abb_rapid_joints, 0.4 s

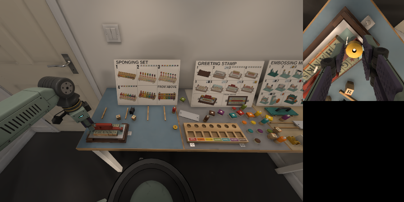R joints -110 109 85 118 71 86 -144, 506 314 84, 0 0 -100, 70 71 0, 28. Torso joints 609. Base. Head 0 46. Camera 237 0 539, 70 0 -72, 0 -100 0
MoveAbsJ [-109.6,108.8,84.9,117.8,71.2,85.7,-143.5], vmax, fine, tool0;
g_MoveTo 28.3;
Set_torso [608.5];
Set_base [0.0,0.0,0.0];
Set_head [0.0,45.8];

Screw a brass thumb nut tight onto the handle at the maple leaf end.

MoveAbsJ [-109.6,108.8,85.0,117.8,71.1,85.6,-144.0], vmax, fine, tool0;
g_MoveTo 14.3;
Set_base [0.0,-0.1,0.0];
